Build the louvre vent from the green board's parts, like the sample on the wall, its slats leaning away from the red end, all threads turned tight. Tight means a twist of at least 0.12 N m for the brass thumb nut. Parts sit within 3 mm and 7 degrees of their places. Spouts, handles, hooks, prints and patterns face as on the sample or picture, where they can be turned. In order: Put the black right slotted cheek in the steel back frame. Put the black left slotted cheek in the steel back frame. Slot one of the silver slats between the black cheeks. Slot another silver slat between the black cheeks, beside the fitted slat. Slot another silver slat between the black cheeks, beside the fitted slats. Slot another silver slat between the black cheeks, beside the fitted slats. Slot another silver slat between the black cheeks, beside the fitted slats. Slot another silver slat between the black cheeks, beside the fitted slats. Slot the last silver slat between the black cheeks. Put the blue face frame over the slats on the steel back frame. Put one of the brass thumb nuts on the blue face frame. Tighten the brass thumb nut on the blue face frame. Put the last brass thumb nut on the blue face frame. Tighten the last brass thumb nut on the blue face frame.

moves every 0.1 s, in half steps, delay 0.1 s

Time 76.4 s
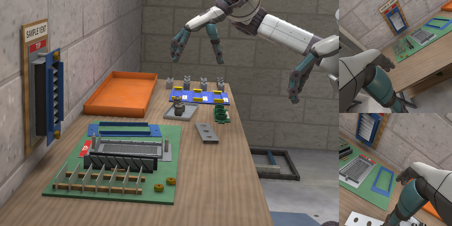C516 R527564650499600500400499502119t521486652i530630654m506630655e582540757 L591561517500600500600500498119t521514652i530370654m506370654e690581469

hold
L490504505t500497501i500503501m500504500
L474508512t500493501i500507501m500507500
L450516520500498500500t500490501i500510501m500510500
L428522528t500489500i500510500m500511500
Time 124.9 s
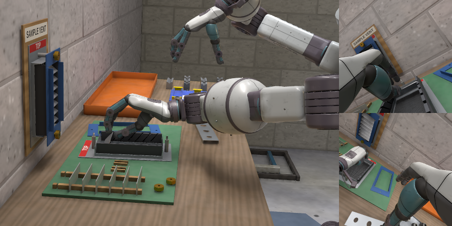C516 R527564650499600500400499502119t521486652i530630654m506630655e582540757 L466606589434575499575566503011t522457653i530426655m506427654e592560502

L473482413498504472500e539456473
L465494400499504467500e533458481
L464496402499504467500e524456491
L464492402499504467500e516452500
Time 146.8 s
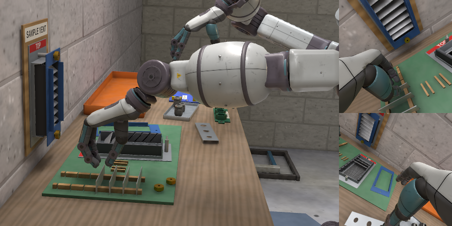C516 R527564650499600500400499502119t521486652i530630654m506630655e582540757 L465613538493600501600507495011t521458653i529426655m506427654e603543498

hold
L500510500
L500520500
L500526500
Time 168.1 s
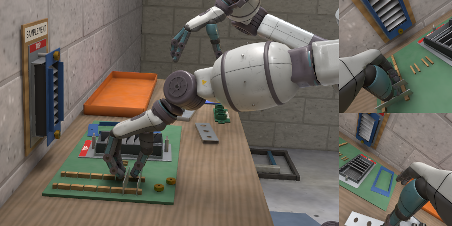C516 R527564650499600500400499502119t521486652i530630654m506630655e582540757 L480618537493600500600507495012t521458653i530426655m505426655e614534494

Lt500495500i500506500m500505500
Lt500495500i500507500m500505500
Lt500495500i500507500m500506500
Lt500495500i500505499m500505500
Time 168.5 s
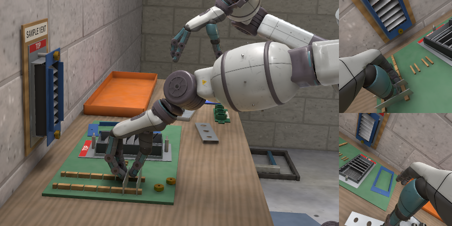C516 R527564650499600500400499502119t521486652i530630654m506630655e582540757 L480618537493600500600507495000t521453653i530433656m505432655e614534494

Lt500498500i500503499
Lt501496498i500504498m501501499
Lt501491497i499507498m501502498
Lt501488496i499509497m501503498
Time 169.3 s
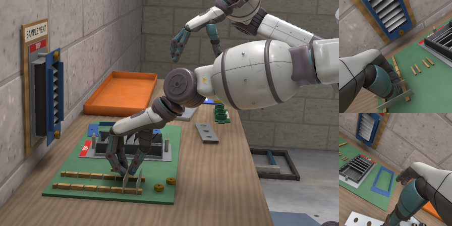C516 R527565650499600500400499502119t521486652i530630654m506630655e582540757 L481612537492600500600508495000t521452653i530435655m506434654e614533494

L509426524499500507500
L519444557497498516500
L530474587496496526500e518478500
L534496601495496530500e510498495
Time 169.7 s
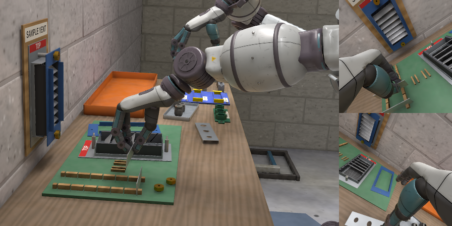C516 R527564650499600500400499502119t521486652i530630654m506630655e582540757 L484603548481598498598519497000t521452653i530435655m506434654e619527494

L533502603496496531500e499516492
L533504603498496530500e483530496
L534504604498498533500e473528503
L533502605498496533500e460522516
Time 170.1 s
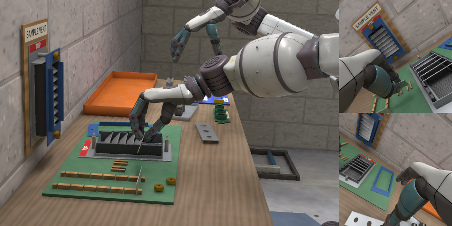C516 R527564650499600500400499502119t521486652i530630654m506630655e582540757 L490602570458591495591542498000t521452653i530435655m506434654e616532493

L533502605496496531500
L531504604496496531500
L530506600496496531500
L524512582496496526500
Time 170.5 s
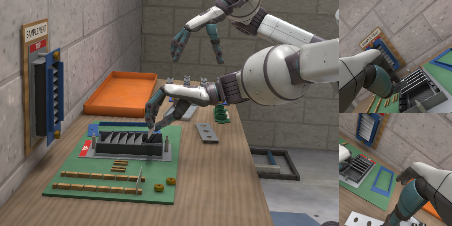C516 R527564650499600500400499502119t521486652i530630654m506630655e582540757 L496602592438578491578562500000t521452653i530435655m506434654e603535502

L517520560497498519500
L509528535498498511500
L505532515
L502522504502500501500
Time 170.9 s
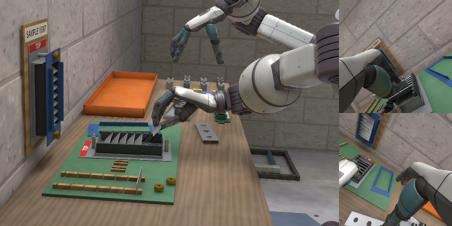C516 R527564650499600500400499502119t521486652i530630654m506630655e582540757 L498607601431571489572570500000t521452653i530435655m506434654e593538509

hold
hold
hold
hold
L497502500502500501500
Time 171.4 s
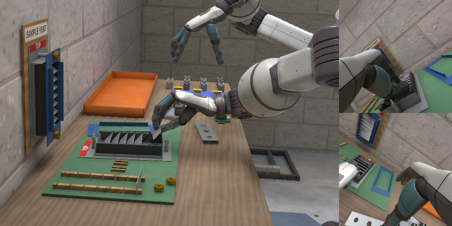C516 R527564650499600500400499502119t521486652i530630654m506630655e582540757 L498608601430571490571570501000t521452653i530435655m506434654e593538509

L494504500506498502500
L492508501
L492510501
L493508502
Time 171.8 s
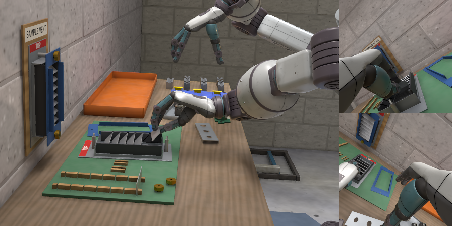C516 R527564650499600500400499502119t521486652i530630654m506630655e582540757 L497609601430571491571571503000t521452653i530435655m506434654e592540509

L495506503
L495506503503500500500
L494508500503502500500
L494508495506506500500t502488496m500503499
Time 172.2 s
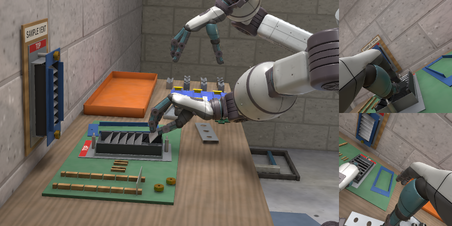C516 R527564650499600500400499502119t521486652i530630654m506630655e582540757 L496610602430571492571570504000t521452653i530435655m506434654e591541510

L495508493508506499500
L495506493508506499500
L493506496507506501500
L493508499
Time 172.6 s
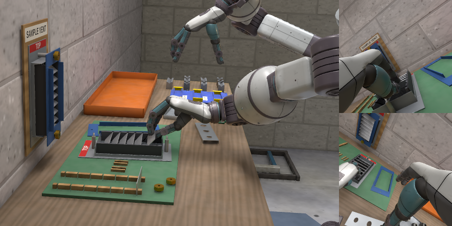C516 R527564650499600500400499502119t521486652i530630654m506630655e582540757 L494612601430571500571570504000t521452653i530435655m506433655e594544506

L493508499
L494508500
L494508500
hold
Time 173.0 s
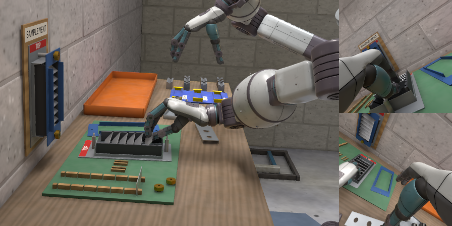C516 R527564650499600500400499502119t521486652i530630654m506630655e582540757 L493614601430571500571570504000t521452653i530435655m506433655e593545506

hold
L500500500
hold
Lt502490497i499507498m500503499
Lt501496499i500503499m500501500
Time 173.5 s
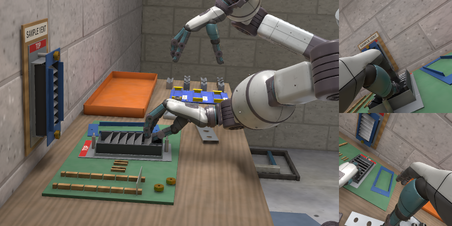C516 R527564650499600500400499502119t521486652i530630654m506630655e582540757 L492614601430571500571570504000t521452653i530435655m506433655e593545506

Lt500501500i500500499m500499500
Li500499500
Li500499500
Lt500501500i500499500m500499500
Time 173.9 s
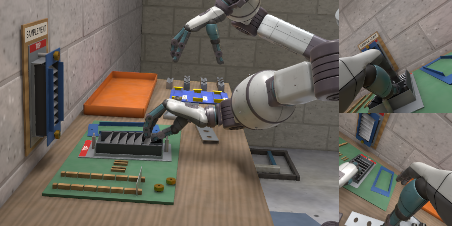C516 R527564650499600500400499502119t521486652i530630654m506630655e582540757 L492614601430571500571570504001t521454653i530433655m506432655e593545506

Lt500502500i500497500m500497500
Lt500506500i500492500m500494500
L499500502
Lt500503500
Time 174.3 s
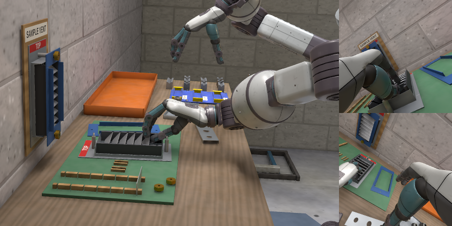C516 R527564650499600500400499502119t521486652i530630654m506630655e582540757 L492614601430571500571570504010t521458653i530427655m506427655e593545506

Li500499500
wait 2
L498498499
L496496499t501502500
hold
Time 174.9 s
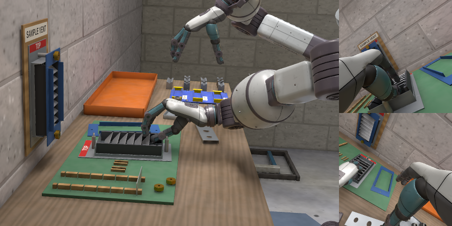C516 R527564650499600500400499502119t521486652i530630654m506630655e582540757 L492614601430571500571570504012t521459653i530426655m506426655e593545506

L497498500t500499500
hold
hold
hold
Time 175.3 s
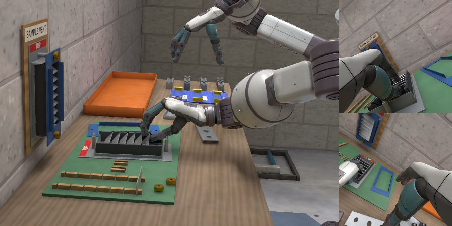C516 R527564650499600500400499502119t521486652i530630654m506630655e582540757 L492613601430571500571570504011t521458653i530426655m506426655e593545506

L506486500
L513468498
L517452483500500494500
L517446465499502489500
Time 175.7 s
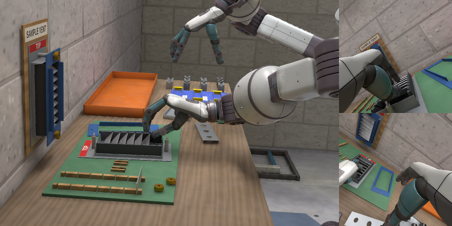C516 R527565650500600500400500502119t521486652i530630654m506630655e582540757 L494608600431572500572569504011t521458653i530426655m506426655e596542504

L506460436499504480500
L491484410498504472500
L483498398499504467500
L483500398499504467500
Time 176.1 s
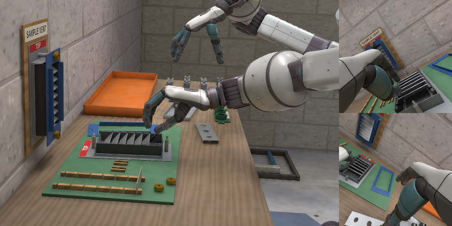C516 R527564650499600500400499502119t521486652i530630654m506630655e582540757 L493603579448585501585552501011t521458653i530426655m506426655e612537493

L483498401498504466500
L483496401498504466500
L482496399498504469500
L482500399498504469500
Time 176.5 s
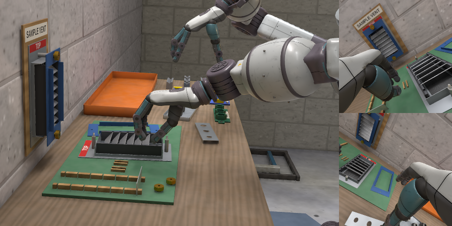C516 R527564650499600500400499502119t521486652i530630654m506630655e582540757 L491604557470595501595530497011t521458653i530426655m506426655e623530491

L480502401498502469500
L482504408497502470500
L488518429497502476500
L492532451499502483500
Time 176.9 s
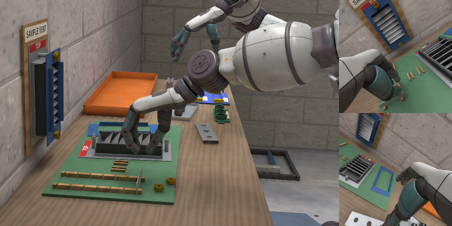C516 R527564650499600500400499502119t521486652i530630654m506630655e582540757 L489606540489599501599511495011t521458653i530426655m506426655e623524494

L497540473
L498536490498500496500
L501520498
L502506501
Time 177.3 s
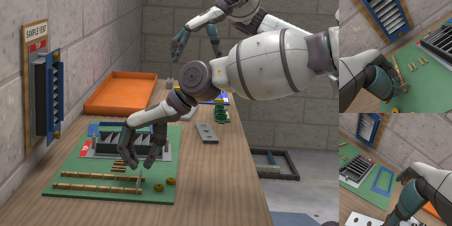C516 R527564650499600500400499502119t521486652i530630654m506630655e582540757 L488612537492600500600508495011t521458653i530426655m506426655e621526494

hold
hold
L498510499
L498520499
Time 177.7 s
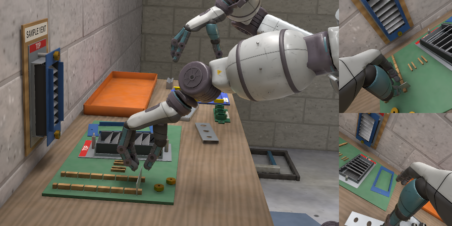C516 R527564650499600500400499502119t521486652i530630654m506630655e582540757 L488613537492600500600508495011t521458653i530426655m506426655e620526494

L500526500
L500522500
L500512500
hold
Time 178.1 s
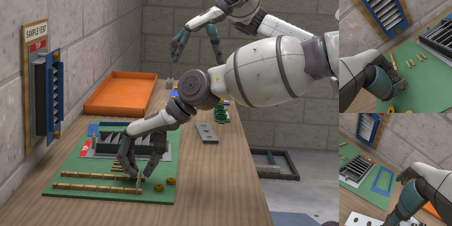C516 R527564650499600500400499502119t521486652i530630654m506630655e582540757 L488617537492600500600508495011t521458653i530426655m506426655e619527494

hold
Lt500499500i499504499m500503499
Lt500495500i499507499m500506499
hold
Lt500495500i500505500m500505500
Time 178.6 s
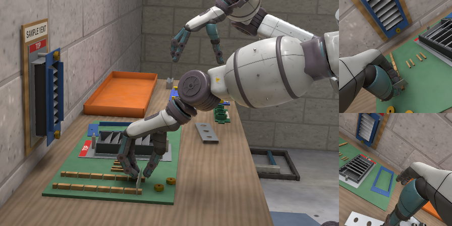C516 R527564650499600500400499502119t521486652i530630654m506630655e582540757 L488617537492600500600508495004t521455653i530431654m506430654e619527494

Lt500496500i500504500m500504500
Lt500499500i501500500m500499500
Lt500495498i500502498m500500499
Lt501491497i500505498m500501499
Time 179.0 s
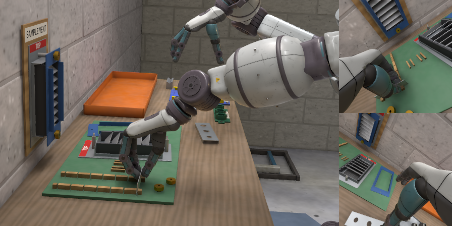C516 R527564650499600500400499502119t521486652i530630654m506630655e582540757 L488617537492600500600508495000t521453654i530433655m506432654e619527494

Lt501489496i499507497m500503499
hold
Li500508498m501504499
Li500507498
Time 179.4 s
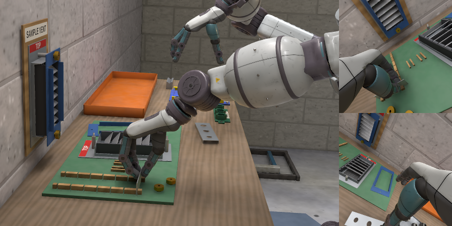C516 R527564650499600500400499502119t521486652i530630654m506630655e582540757 L488617537492600500600508495000t521451653i530433654m506433654e619527494

hold
L500498500
L500484500
L499464502
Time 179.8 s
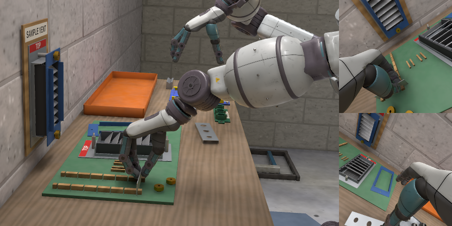C516 R527565650499600500400499502119t521486652i530630654m506630655e582540757 L488615537492600500600508495000t522452653i530434654m506433654e619527494

L502440510500500503500
L507428522499500507500
L518446553498498514500
L527474582496496523500e514476505
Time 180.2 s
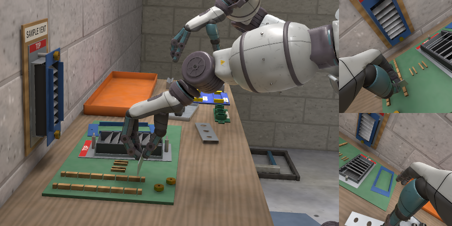C516 R527564650499600500400499502119t521486652i530630654m506630655e582540757 L490603543486599499599514495000t521452653i530434654m506433654e624522494

L529494597496496529500e504502495
L528500599498496530500
L529504597498496530500
L530504600496496531500
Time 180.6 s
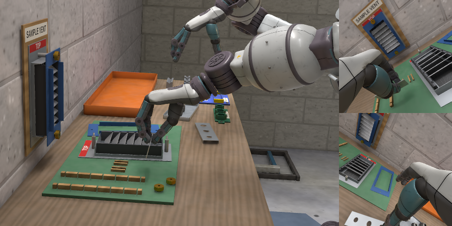C516 R527564650500600500400499502119t521486652i530630654m506630655e582540757 L496602566462592495593538498000t521452653i530434654m506433654e622525493

L530504603498496533500
L530504606498496533500
L528504604496496531500
L528504602496496531500
